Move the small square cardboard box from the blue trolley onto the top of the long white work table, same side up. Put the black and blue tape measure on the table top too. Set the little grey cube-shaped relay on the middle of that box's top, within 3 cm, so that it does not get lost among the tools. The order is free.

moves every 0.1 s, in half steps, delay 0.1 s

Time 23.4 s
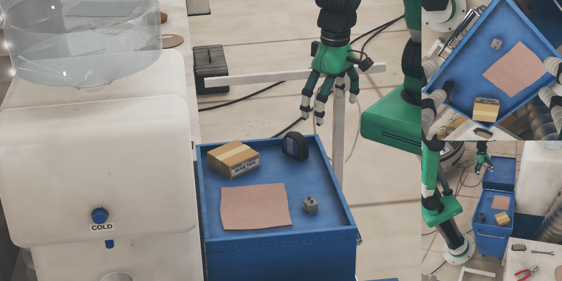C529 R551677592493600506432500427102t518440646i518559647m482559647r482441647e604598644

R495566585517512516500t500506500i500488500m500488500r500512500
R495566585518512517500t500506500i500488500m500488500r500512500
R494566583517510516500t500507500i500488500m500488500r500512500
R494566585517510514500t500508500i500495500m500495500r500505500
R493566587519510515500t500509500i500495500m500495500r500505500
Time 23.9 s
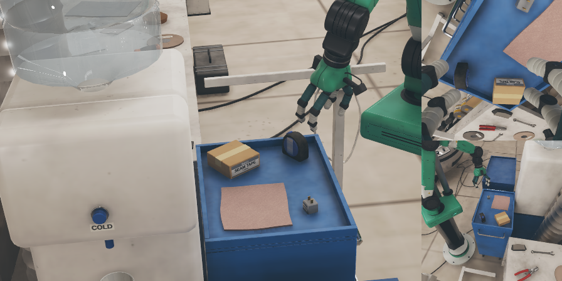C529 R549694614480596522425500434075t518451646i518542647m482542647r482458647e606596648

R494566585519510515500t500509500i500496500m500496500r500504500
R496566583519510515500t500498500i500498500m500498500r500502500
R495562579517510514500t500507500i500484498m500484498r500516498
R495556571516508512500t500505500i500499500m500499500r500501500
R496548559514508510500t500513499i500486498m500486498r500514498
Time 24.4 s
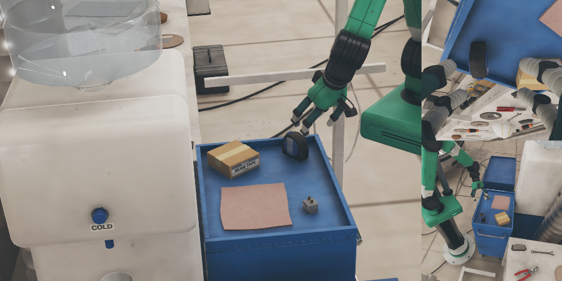C529 R548710635472588538420500441055t518461647i518532646m482532646r482468646e601598646

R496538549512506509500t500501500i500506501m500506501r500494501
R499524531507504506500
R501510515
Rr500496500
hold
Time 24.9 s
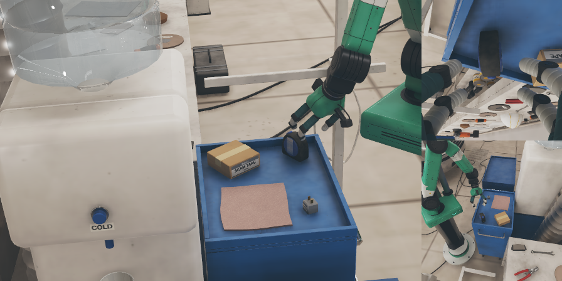C529 R547716643470585544418500443059t518462647i518537647m482537647r482462647e597600644

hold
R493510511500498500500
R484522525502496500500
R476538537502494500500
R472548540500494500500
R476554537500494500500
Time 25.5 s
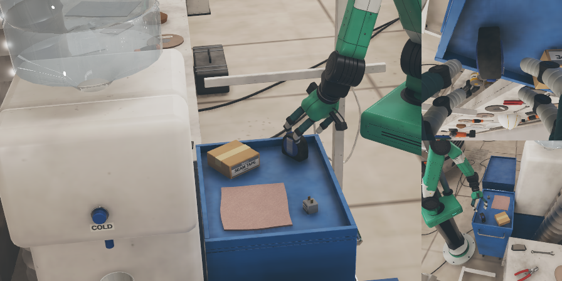C529 R543723649468584543420500440059t518462647i518537647m482537647r482462647e591603643

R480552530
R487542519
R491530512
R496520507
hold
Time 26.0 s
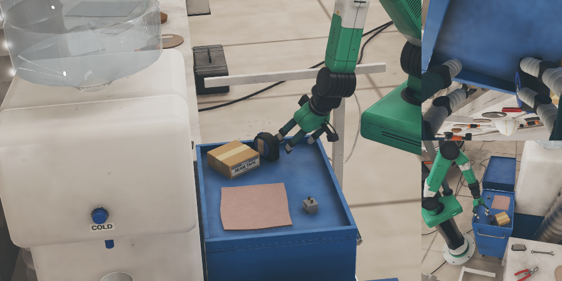C529 R540732654467584543421500439059t518462647i518537647m482537647r482462647e581608641

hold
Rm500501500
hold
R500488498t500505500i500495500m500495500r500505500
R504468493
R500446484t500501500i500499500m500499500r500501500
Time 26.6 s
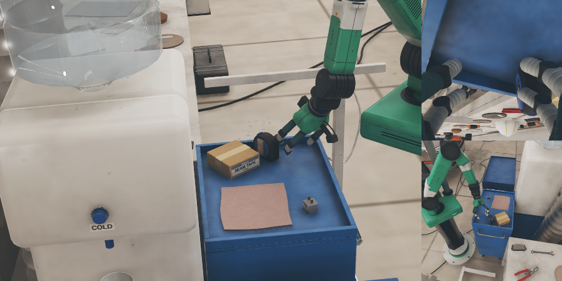C529 R540731654467584543421500439055t518464647i518535647m482536647r482464647e583606642

R490432473t500507499i500489498m500489498r500511498
R478432464500498500500t500501500i500499500m500499500r500501500
R468444461t500508499i500490498m500490498r500510498
R465460465t500498501i500504501m500503501r500497501
R468472471
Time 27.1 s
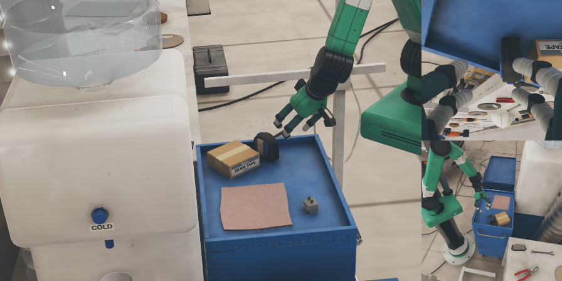C529 R535716646467584543421500438040t518471646i518527646m482527646r482472646e592601646

R478484482i500505501
R490492491498500500500t500499500
hold
hold
hold
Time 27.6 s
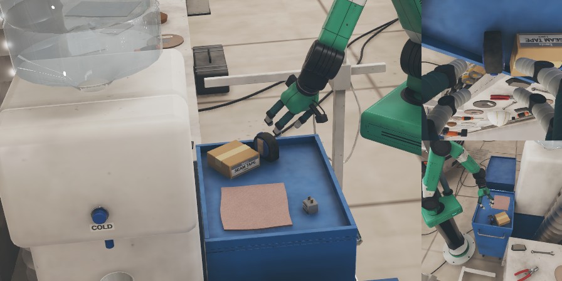C529 R531712643467585542421500438048t518468647i518532647m482532647r482468647e591601646

R491512512502498500500t500501500r500501500
R480526524
R471542536500498500500
R468552539500498500500
R471556536
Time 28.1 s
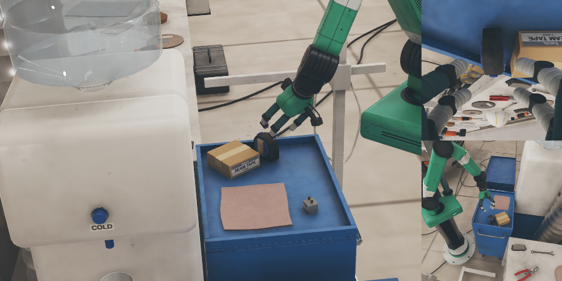C529 R527718648467584542422500437048t518468647i518532647m482532647r482469647e584605646

R476556529
R483546518500498502500
R491534512
R497518505
hold
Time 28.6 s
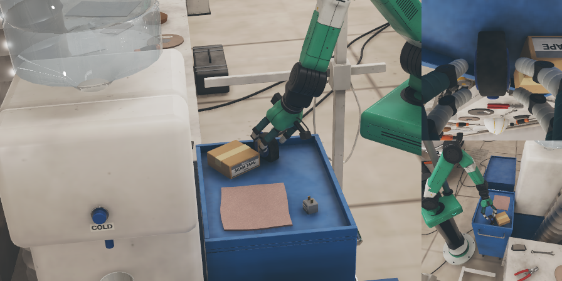C529 R522730654466584542423500437048t518468647i518532647m482532647r482469647e575611645

hold
hold
Rt500513500i500488500m500488500r500512500
hold
Rt500513500i500487500m500487500r500513500
Rt500501500i500496500m500499500r500506500
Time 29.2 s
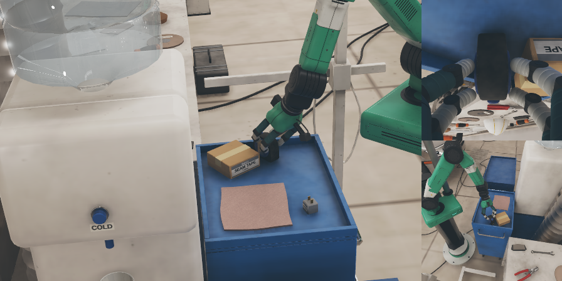C529 R522730654465584542423500436029t518479647i518524647m482524647r482478647e575611645

Rt500506498i500493498m500492498r500506498
Rt500514494i500481493m500480492r500517493
Rt500521491i500471487m500470487r500527487
Rt500523490i500469485m500468485r500529486
R500486500i500469486m500469486
R500460500
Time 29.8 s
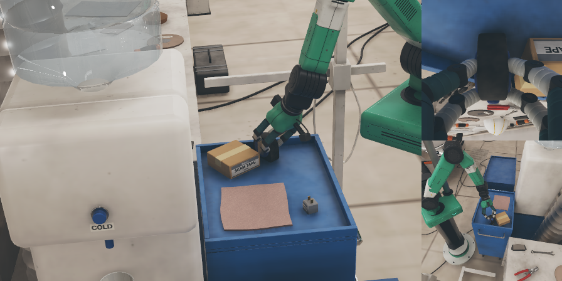C529 R522731654466584542423500436026t518480647i518522647m482522647r482480646e576610645

R491432504500498500500
R478412513500496500500
R455422530500492500500
R429456544500486500500
R412490557502482499500
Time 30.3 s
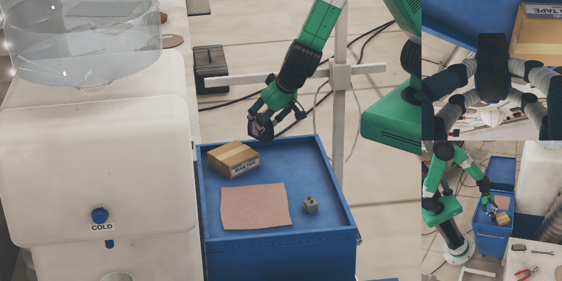C529 R516714658464584540426500433026t518480647i518522647m482522647r482480646e582603654

R405510559502480500500
R407518561500480500500
R407518560500480502500
R405518559500480502500
R405520559500480502500
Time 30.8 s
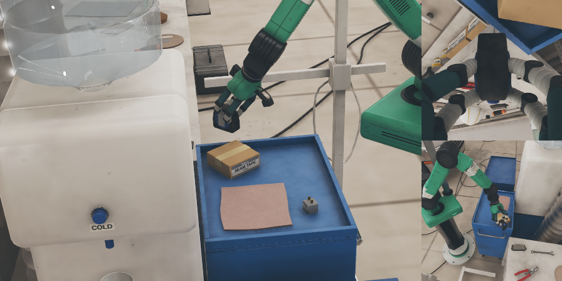C529 R492717673458585533438500421026t518480647i518522647m482522647r482480646e569611663

R407520560500480500500
R405518559502480500500
R405518559501480502500
R405520559500480502500
R405520559500480502500
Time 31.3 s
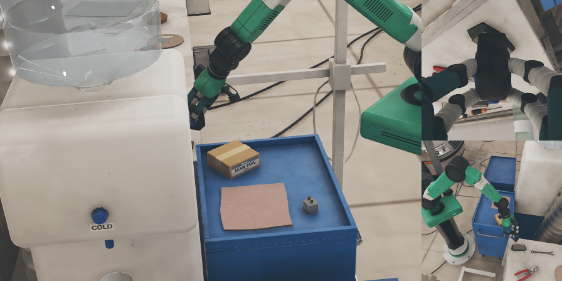C529 R468722689453585526453501412026t518480647i518522647m482522647r482480646e555623674

R405518559500480502500
R406522557500480502500
R408526558500482502500
R411534552502484500500
R422542541502486500500
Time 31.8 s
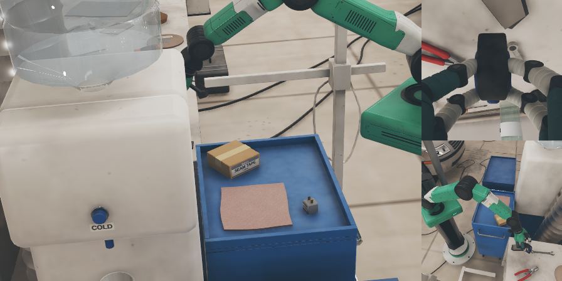C529 R444728704450585517467500405026t518480647i518522647m482522647r482480646e541645685

R440546526
R461544515500496502500
R478532507
hold
hold
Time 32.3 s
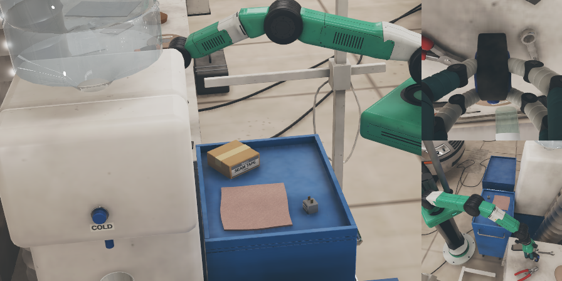C529 R432739709449585514473500404026t518480647i518522647m482522647r482480646e535663689

R500496500
hold
hold
hold
R500502498
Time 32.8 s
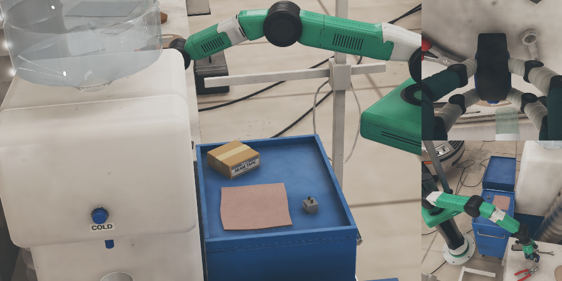C529 R432739709449585515473500404026t518480647i518522647m482522647r482480646e535663689

R500508498501498502500
R500510500
R500508500
R500510500
R500512500
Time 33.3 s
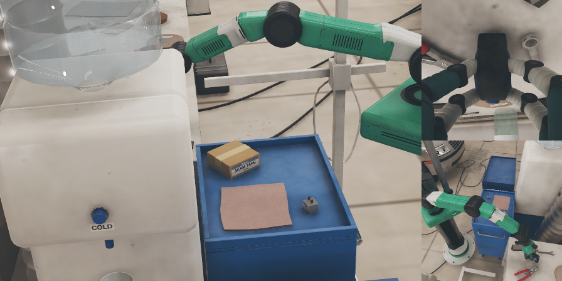C529 R432741709448584515474500404026t518480647i518522647m482522647r482480646e535664689

R500510500
R502510500
R502510500
R500498500
hold
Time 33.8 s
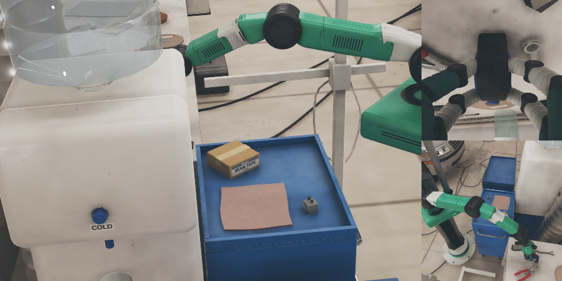C529 R432743709448584515473500404026t518480647i518522647m482522647r482480646e535665689

hold
hold
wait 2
R502500499t500519492i500472488m500472488r500526489
R502502500498500500500t500509497i500487496m500487496r500512496
Rt500499500i500501500m500501500r500499500
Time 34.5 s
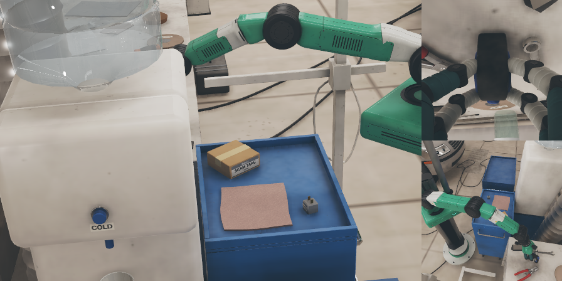C529 R432743709448584515473500404026t518480647i518522647m482522647r482480646e535665689

R500500500t500498500i500502500m500502500r500498500
R500498500t500496500i500504500m500504500r500496500
R500494500t500487500i500512500m500512500r500487500
R500478500t500475499i500523499m500523499r500475499
R502456499500502500500t500468499i500531499m500531499r500468499
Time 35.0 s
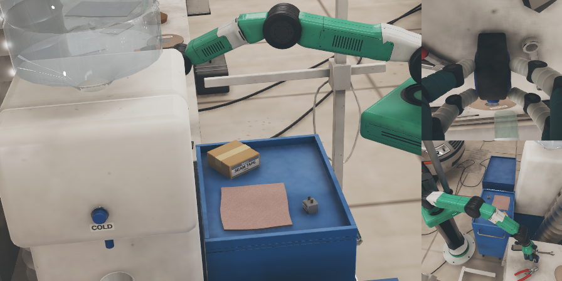C529 R432742709448584514474500404045t518470647i518531647m482531647r482471647e535664689

R511430490500504500500t500465500i500535500m500535500r500464500
R522416479499506498500t500478500i500524500m500524500r500475500
R542426457498512493500i500512499
R562448439497518489500t500497499
R573472429497520489500
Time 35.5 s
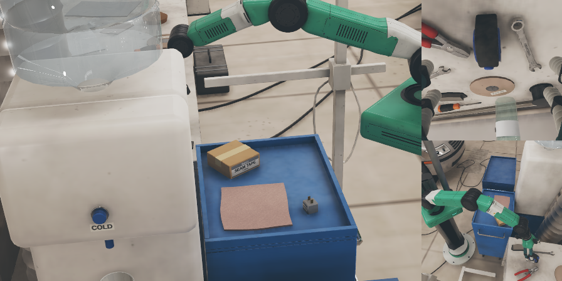C529 R438725703451586516467499406120t518432647i518568647m482568647r482431647e541645683

R575486428497520489500t500499500
R578494426495522488500
R578494425495522488500
R578492425495522488500
R578494426495522488500
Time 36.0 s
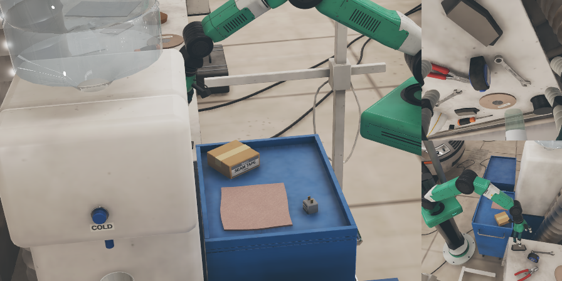C529 R458722684463590521450499413122t518431647i518569647m482569647r482431647e550630671

R578494426493522488500
R578494426493522488500
R578492425492522490500
R578494425492522490500
R576494426492522490500
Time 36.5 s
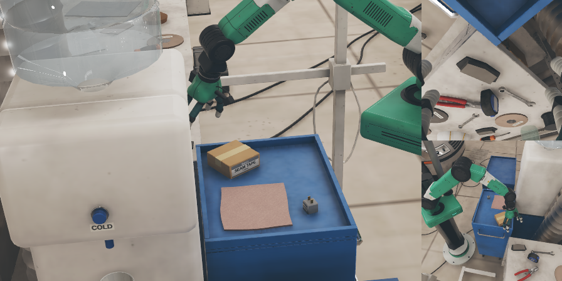C529 R479720665475594521434499425122t518431647i518569647m482569647r482431647e559620661

R575494428492520490500
R570494433492518492500
R562494441492518492500
R551496453493516494500
R540498464495510495500
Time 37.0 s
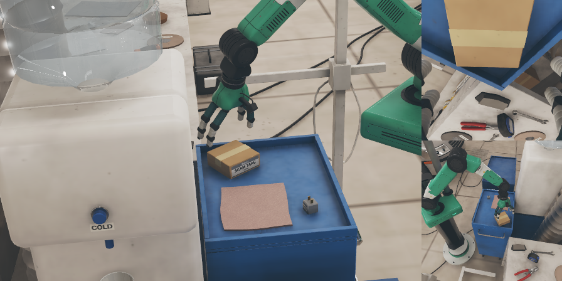C529 R496718648485597518422500438122t518431647i518569647m482569647r482431647e566615654

R522498479497506497500
hold
R500500500
hold
hold
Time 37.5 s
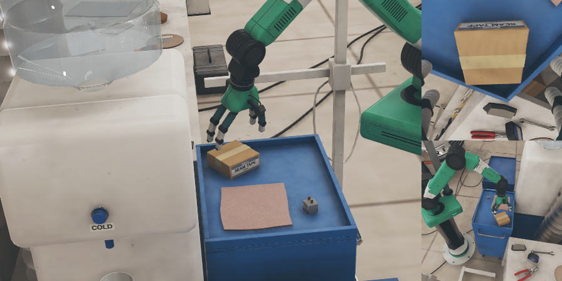C529 R501718644487598517419500441122t518431647i518569647m482569647r482431647e568614653

R494526507500498500500
R491552512
R490570516
R491570512
R494560509
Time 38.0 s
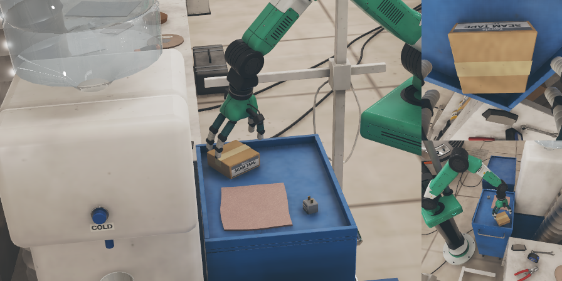C529 R499729646487598517420500440122t518431647i518569647m482569647r482431647e561620653

R497542505
R497522503500498500500
R500508500
hold
hold
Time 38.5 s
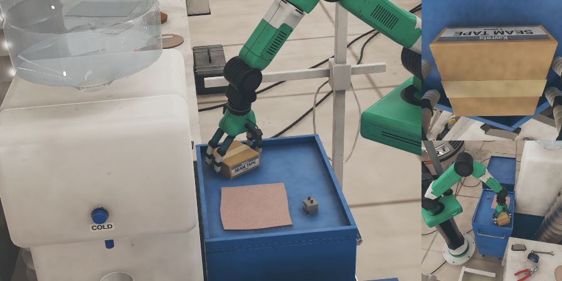C529 R498736647487598517420500440122t518431647i518569647m482569647r482431647e559623652

hold
Rt500512500i500488500m500489500r500511500
hold
Rt500510500i500488500m500490500r500511500
Rt500505500i500488500m500490500r500510500
Rt500504500i500502500m500490500r500511500
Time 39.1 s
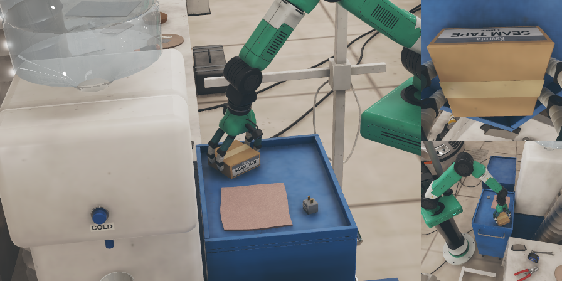C529 R498736647487598517420500439097t518443647i518556646m482557647r482443647e559623652

Rt500496500i500496500m500498500r500504500
Rt500504502i500484501m500488501r500514501
Rt500511502i500473500m500475500r500524500
R500486500t500515501i500471499m500472499r500529499
R500462500m500475500
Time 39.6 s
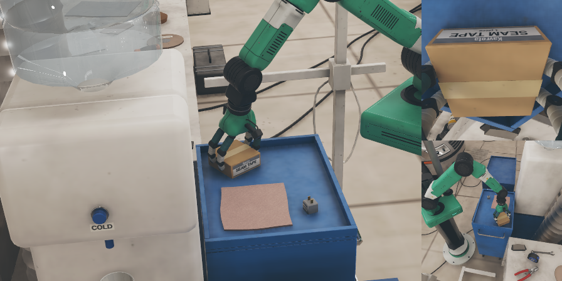C529 R498736647487598517420500440093t518443648i518553647m482553647r482444647e559622652

R499432506500498502500i500474499
R495410511500494500500
R483420535500484500500
R465460566500468500500
R453498589500456500500
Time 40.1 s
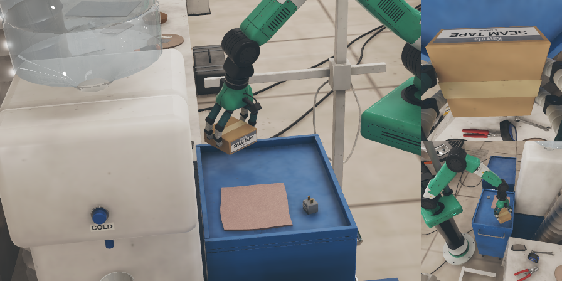C529 R495719654485598515428499430093t518444648i518552647m482553647r482444647e565615659

R447516598500452500500
R447522596502450500500
R447524596502450500500
R447526596502450500500
R447524598500450500500
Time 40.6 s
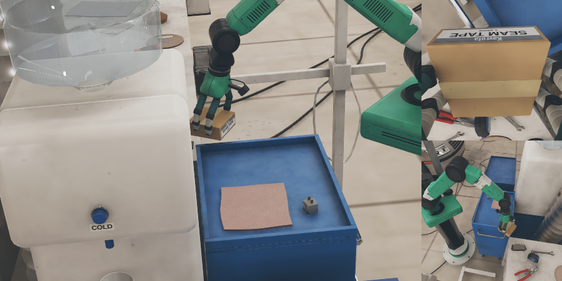C529 R481724679480598508464500407093t518444648i518552647m482553647r482444647e557621674

R449524599500450500500
R447524598500450502500
R447524596501450502500
R447524596501450502500
R448526592502452500500
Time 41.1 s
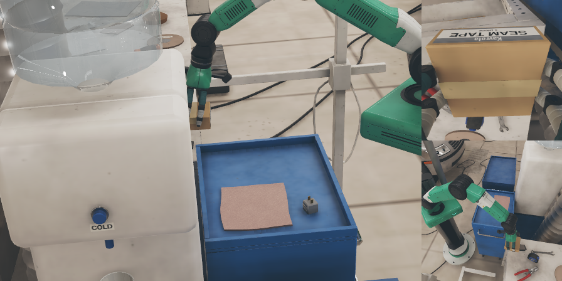C529 R468731704478598498508500400093t518444648i518552647m482553647r482444647e548636691

R450532585500456500500
R455540567500466500500
R460548544500480502500
R470550523501492502500
R477546511
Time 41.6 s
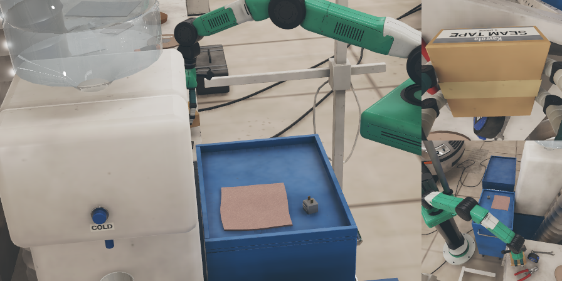C529 R457742719480598493533500406093t518443648i518552647m482553647r482444647e539660702

R487538503
R494528501
R498516500
hold
hold
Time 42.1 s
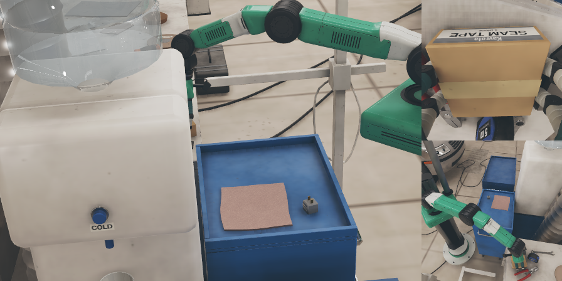C529 R455748719479598493533500405093t518443648i518552647m482553647r482444647e538666702

hold
R500502500t500507501i500487500m500488500r500515501
Rt500499500i500500501m500500501r500500501
R500500500t500498500i500502500m500502500r500498500
Rt500496500i500504500m500504500r500496500
R500498500t500494500i500508500m500507500r500493500
R500494500t500495499i500509499m500508499
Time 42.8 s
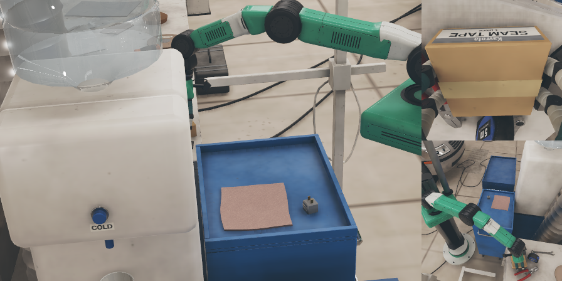C529 R455748719479598493533500405101t518439648i518556647m482557648r482440647e538666702

R500484500t500498499i500506499m500505499r500497500
R502472499
R509458498r500501500
R513450497m500501500
R519452497
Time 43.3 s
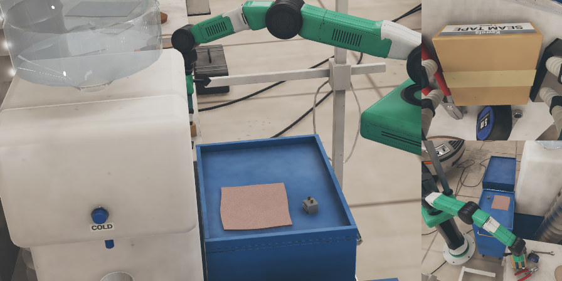C529 R456741719479598493533500405112t518436647i518564646m482563647r482436647e539659701

R522462495
R516480496
hold
hold
R500500500
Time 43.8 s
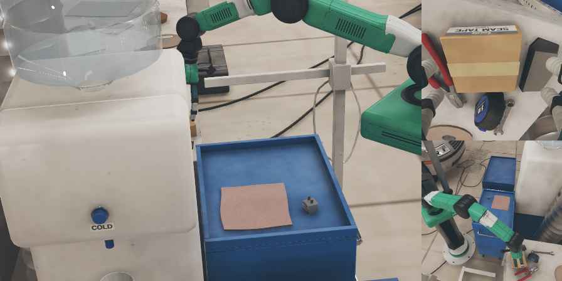C529 R460735718479598493532500405112t518436647i518564646m482564647r482436647e542652701

hold
R506488493t500512500i500487500m500489500r500511500
R513470481498498500500
R527458455t500510500i500488500m500489500r500511500
R546468429t500505500i500488500m500489500r500511500
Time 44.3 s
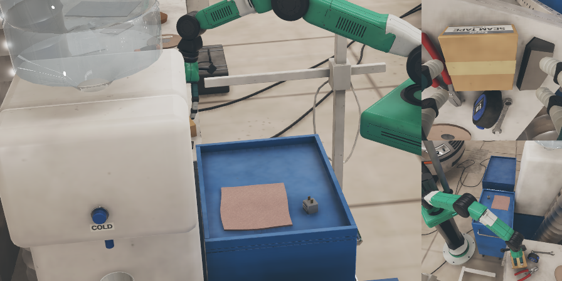C529 R461731715479598492533500406090t518447647i518553646m482554647r482446647e544645698

R559480410t500503500i500487500m500488500r500511500
R563490402500500500500t500504500i500488500m500489500r500511500
R563492404t500507500i500488500m500488500r500512500
R563494404t500509500i500495500m500489500r500512500
R565494403t500509500i500495500m500495500r500505500
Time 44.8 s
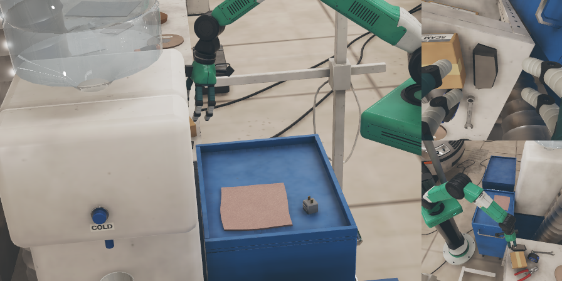C529 R476727692479597492533500406065t518455647i518536646m482538647r482462647e554625685

R565494405t500511500i500497500m500495500r500505500
R563494404498500501500t500502499i500496499m500496499r500504499
R563494402t500506499i500486498m500486497r500514497
R563494402500498500500t500502500i500498500m500497500r500503500
R563492404500498500500t500510499i500491498m500490498r500510498
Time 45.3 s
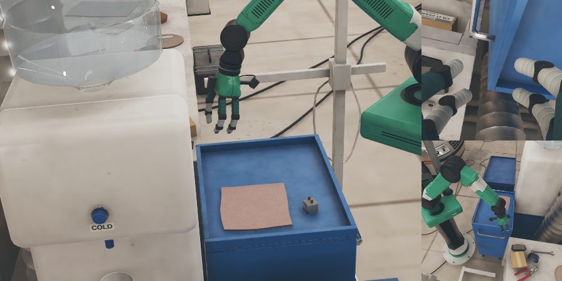C529 R493726667478597492533500406045t518465646i518526645m482526645r482474645e564614671

R563492404t500502500i500506501m500506501r500494501
R563494404m500506501
R563494404t500498501
R563494404
R565494405
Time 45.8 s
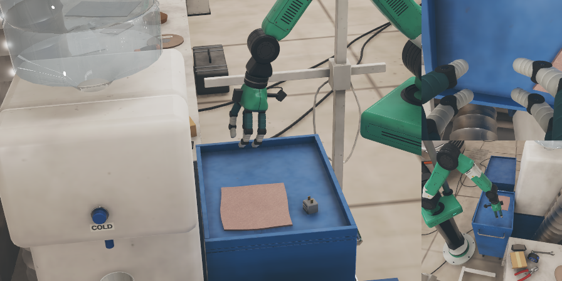C529 R509724642477597492534500406046t518469646i518531646m482531646r482470646e574607659

R563494404
R563494404498498501500
R563494402
R565494403
R563494404
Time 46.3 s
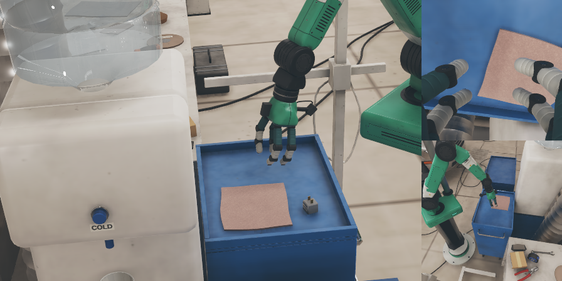C529 R525722617476597491534500406047t518469647i518531646m482531647r482469646e584605646

R560494408
R556494413
R550496424
R540496438
R527498459500500500500
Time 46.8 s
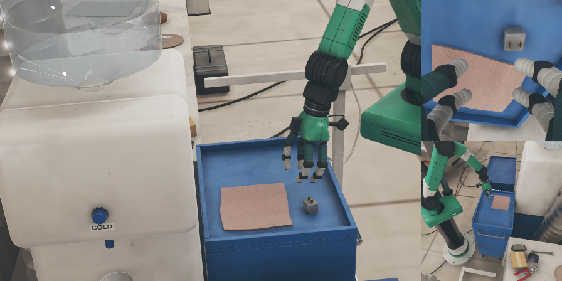C529 R539721595476597491534500406047t518469647i518531646m482531647r482469646e592605636

hold
R503500497
hold
hold
R493526496
